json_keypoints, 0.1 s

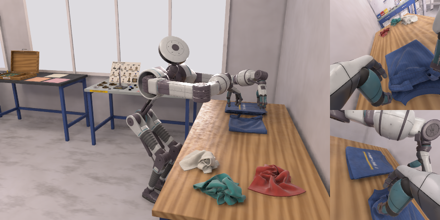R 574 266 933, 0 0 -100, 50 87 0, 51, tips 22 23 153, 30 93 154, 6 94 154. L 768 357 932, 0 1 -100, -57 82 1, 50, tips 22 -23 153, 30 -93 155, 6 -93 155. Base. Camera 1344 -1816 1587, -54 78 -31, 82 57 0
{"right": {"points": [574.6, 266.7, 1052.8, 556.7, 235.9, 932.9, 592.1, 297.0, 932.8], "thumb": [21.6, 22.5, 153.2], "index": [30.0, 93.5, 154.3], "middle": [5.7, 93.7, 154.2]}, "left": {"points": [768.7, 356.0, 1052.4, 748.1, 386.2, 932.9, 788.2, 328.7, 932.0], "thumb": [21.7, -22.8, 153.2], "index": [29.6, -93.3, 154.7], "middle": [5.5, -93.4, 154.7]}, "base": [0.0, 0.0, 0.000]}

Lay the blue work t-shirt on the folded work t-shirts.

{"right": {"points": [575.1, 265.2, 1052.7, 556.9, 234.6, 932.8, 592.9, 295.4, 932.6], "thumb": [21.6, 23.1, 153.2], "index": [30.2, 93.6, 154.2], "middle": [5.7, 93.7, 154.1]}, "left": {"points": [769.6, 354.3, 1052.4, 749.1, 384.4, 932.9, 789.0, 327.1, 932.0], "thumb": [21.6, -23.0, 153.2], "index": [29.6, -93.2, 154.7], "middle": [5.5, -93.3, 154.7]}, "base": [0.0, -0.1, 0.000]}
